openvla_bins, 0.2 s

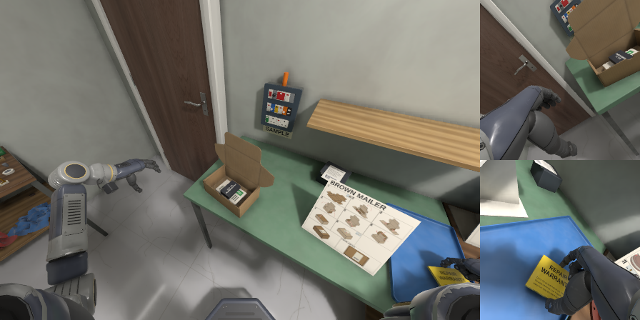R 695 385 517, 0 72 69, 8 -69 72, 45, tips 15 5 124, 15 86 125, 6 44 66, -10 40 59, -21 40 53. L -372 80 652, 12 57 82, -48 75 -45, 85, tips 15 3 124, 21 -96 126, 4 -96 126, -12 -98 122, -27 -95 107. Base. Head 0 43. Camera 667, 0 -73 -68

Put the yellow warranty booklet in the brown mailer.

128 120 121 128 128 128 79 128 128 128 128 128 128 128 128 128 128 128 128 128 128 128 128 128 128 128 128 128 225 128 128 128 128 128 128 128 128 128 128 128 128 128 128 128 128 128 128 128 128
